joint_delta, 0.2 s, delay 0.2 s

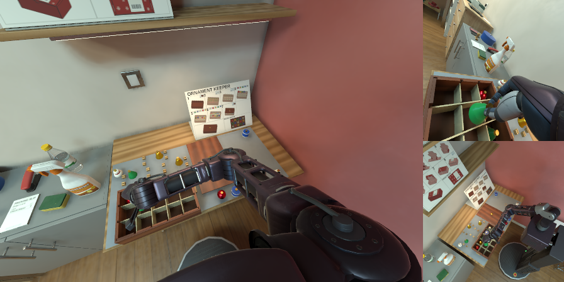R joints 53 7 -90 106 21 -70 56, 376 177 151, 4 6 -100, 70 71 7, 1, tips 13 29 105, 13 49 106, 6 37 57, -8 35 51, -18 34 46. Torso joints 827. Base. Head -20 50. Camera 123 -28 704, 60 -22 -77, -34 -94 0

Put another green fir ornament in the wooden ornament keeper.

R479369500342463495529499t500507498i501494498m500500500r500500500l500500500 B500500500
